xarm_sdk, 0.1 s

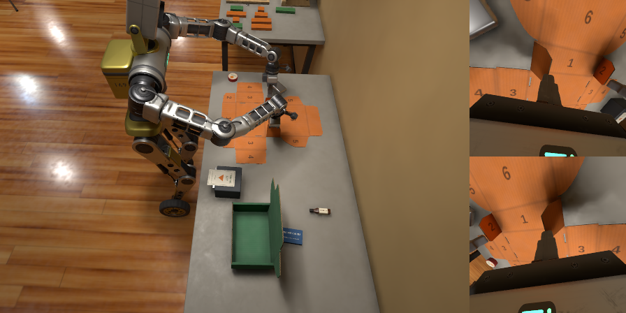R 555 -60 85, 1 29 -96, -3 -96 -29, 0. L 563 131 86, -1 -28 -96, -3 -96 28, 0. Base. Camera 348 -908 1117, 2 54 -84, 100 -2 1
right.set_servo_cartesian([555.4, -60.1, 85.1, -163.3, -0.2, -1.9])
right.set_gripper_position(0)
left.set_servo_cartesian([563.2, 130.6, 85.6, 163.5, 0.0, -1.9])
left.set_gripper_position(0)
base.move(0.0, 0.0, 0.0)

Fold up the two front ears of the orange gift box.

right.set_servo_cartesian([521.8, -86.9, 107.1, -169.4, -0.1, -2.0])
right.set_gripper_position(1)
left.set_servo_cartesian([530.0, 159.5, 107.1, 169.5, 0.2, -2.0])
left.set_gripper_position(2)
